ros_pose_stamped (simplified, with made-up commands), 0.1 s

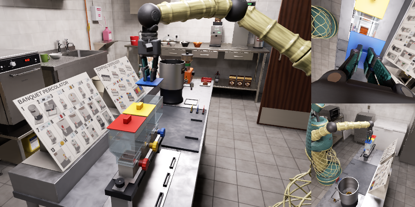R 842 0 388, 0 0 -100, 100 -9 0, 15. Base. Camera 642 829 614, 19 -91 -38, -98 -21 0
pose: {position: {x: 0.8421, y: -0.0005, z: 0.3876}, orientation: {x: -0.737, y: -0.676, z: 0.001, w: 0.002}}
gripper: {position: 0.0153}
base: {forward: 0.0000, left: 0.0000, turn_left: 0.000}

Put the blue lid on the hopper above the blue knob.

pose: {position: {x: 0.8357, y: 0.0318, z: 0.3837}, orientation: {x: -0.737, y: -0.676, z: -0.001, w: 0.003}}
gripper: {position: 0.0074}
